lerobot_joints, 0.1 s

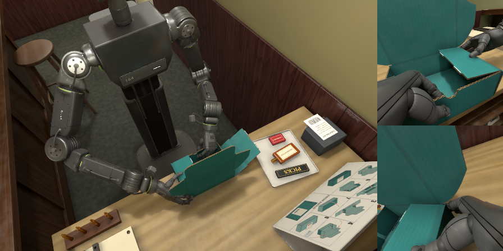R joints 32 41 -58 92 78 -28 53, 506 -58 909, -17 87 -47, 95 2 -31, 81, tips 30 -1 103, 18 97 101, 3 101 103, -13 108 94, -29 98 78. L joints -6 13 -16 118 29 -65 26, 416 62 897, -8 -54 -84, -99 10 3, 0, tips 13 -31 105, 17 -43 105, 3 -42 105, -11 -42 102, -24 -40 92. Torso joints 820. Base. Camera 887 -135 1818, -55 20 -81, 47 88 -10
{"right_j1.pos": 32.4, "right_j2.pos": 41.3, "right_j3.pos": -58.4, "right_j4.pos": 92.3, "right_j5.pos": 78.0, "right_j6.pos": -28.1, "right_j7.pos": 52.9, "right_grip.pos": 100, "right_thumb_x.pos": 29.9, "right_thumb_y.pos": -1.0, "right_thumb_z.pos": 103.1, "right_index_x.pos": 17.6, "right_index_y.pos": 96.5, "right_index_z.pos": 101.0, "right_middle_x.pos": 2.9, "right_middle_y.pos": 101.3, "right_middle_z.pos": 102.8, "right_ring_x.pos": -12.5, "right_ring_y.pos": 108.4, "right_ring_z.pos": 94.1, "right_little_x.pos": -28.7, "right_little_y.pos": 98.2, "right_little_z.pos": 77.9, "left_j1.pos": -6.3, "left_j2.pos": 13.4, "left_j3.pos": -15.6, "left_j4.pos": 118.4, "left_j5.pos": 29.0, "left_j6.pos": -64.8, "left_j7.pos": 25.9, "left_grip.pos": 0, "left_thumb_x.pos": 12.8, "left_thumb_y.pos": -30.6, "left_thumb_z.pos": 104.8, "left_index_x.pos": 17.1, "left_index_y.pos": -42.7, "left_index_z.pos": 104.7, "left_middle_x.pos": 2.7, "left_middle_y.pos": -42.2, "left_middle_z.pos": 105.3, "left_ring_x.pos": -10.8, "left_ring_y.pos": -41.7, "left_ring_z.pos": 102.4, "left_little_x.pos": -23.7, "left_little_y.pos": -40.4, "left_little_z.pos": 91.9, "t1.pos": 819.8, "forward.pos": 0.0, "left.pos": 0.0, "turn_left.pos": 0.0}

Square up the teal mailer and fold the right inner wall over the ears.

{"right_j1.pos": 32.2, "right_j2.pos": 41.2, "right_j3.pos": -58.6, "right_j4.pos": 92.3, "right_j5.pos": 77.8, "right_j6.pos": -27.9, "right_j7.pos": 52.3, "right_grip.pos": 100, "right_thumb_x.pos": 19.2, "right_thumb_y.pos": -0.4, "right_thumb_z.pos": 104.3, "right_index_x.pos": 17.0, "right_index_y.pos": 94.0, "right_index_z.pos": 102.0, "right_middle_x.pos": 2.9, "right_middle_y.pos": 101.1, "right_middle_z.pos": 102.9, "right_ring_x.pos": -12.7, "right_ring_y.pos": 108.0, "right_ring_z.pos": 93.4, "right_little_x.pos": -29.3, "right_little_y.pos": 99.1, "right_little_z.pos": 77.4, "left_j1.pos": -6.4, "left_j2.pos": 13.2, "left_j3.pos": -15.6, "left_j4.pos": 118.3, "left_j5.pos": 28.7, "left_j6.pos": -64.5, "left_j7.pos": 26.0, "left_grip.pos": 1, "left_thumb_x.pos": 12.7, "left_thumb_y.pos": -30.3, "left_thumb_z.pos": 104.3, "left_index_x.pos": 17.6, "left_index_y.pos": -45.2, "left_index_z.pos": 104.7, "left_middle_x.pos": 3.3, "left_middle_y.pos": -44.7, "left_middle_z.pos": 105.2, "left_ring_x.pos": -10.8, "left_ring_y.pos": -44.2, "left_ring_z.pos": 102.4, "left_little_x.pos": -23.5, "left_little_y.pos": -41.9, "left_little_z.pos": 91.8, "t1.pos": 819.5, "forward.pos": 0.0, "left.pos": 0.0, "turn_left.pos": 0.0}
